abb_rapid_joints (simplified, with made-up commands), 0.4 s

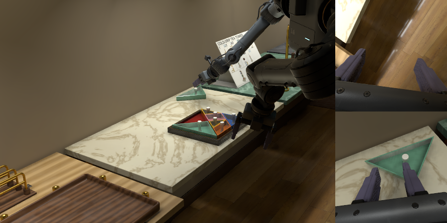R joints -39 75 -9 77 7 -28 -68, 326 -806 103, 47 -64 -60, -81 -59 0, 44. L joints 76 57 -107 141 -52 -31 -131, 281 133 199, 15 -35 -93, -92 30 -27, 94. Torso joints 544. Base. Camera 591 1323 770, -4 -93 -36, -100 6 -4
T_ROB_R: MoveAbsJ [-39.2,75.3,-8.6,76.6,7.3,-28.5,-67.5], v10, fine, tool0;
T_ROB_R: g_MoveTo 43.9;
T_ROB_L: MoveAbsJ [75.5,57.4,-107.2,141.2,-51.6,-31.3,-131.4], v10, fine, tool0;
T_ROB_L: g_MoveTo 94.0;
Set_torso [544.5];
Set_base [0.0,0.0,0.0];

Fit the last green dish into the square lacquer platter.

T_ROB_R: MoveAbsJ [-21.2,67.9,-16.8,56.9,6.7,-13.1,-78.2], v200, fine, tool0;
Set_base [0.0,0.1,0.0];
